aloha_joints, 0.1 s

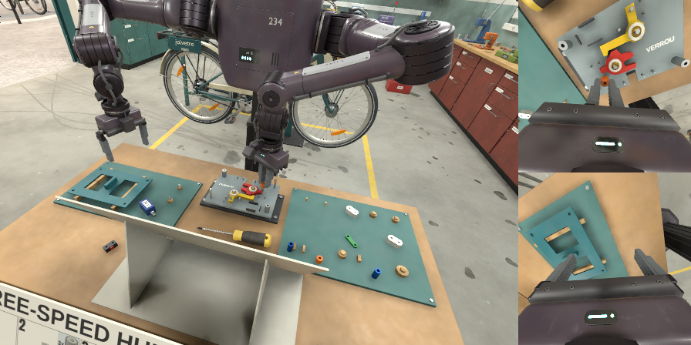R joints 114 82 -128 123 -76 -5 59, 350 -353 95, -1 0 -100, -94 34 1, 110. L joints 96 27 -117 123 -67 -8 -28, 327 83 64, 0 0 -100, -51 -86 0, 14. Torso joints 808. Base. Camera 905 165 548, -78 -14 -61, -24 97 8
[1.684, 0.478, -2.038, 2.155, -1.161, -0.141, -0.481, 0.13, 1.984, 1.432, -2.237, 2.139, -1.324, -0.087, 1.027, 1.00, 0.808, 0.000, 0.000, 0.000]

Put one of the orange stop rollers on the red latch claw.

[1.672, 0.475, -2.046, 2.143, -1.153, -0.152, -0.490, 0.09, 1.984, 1.432, -2.237, 2.139, -1.324, -0.087, 1.027, 1.00, 0.808, 0.000, 0.000, 0.000]
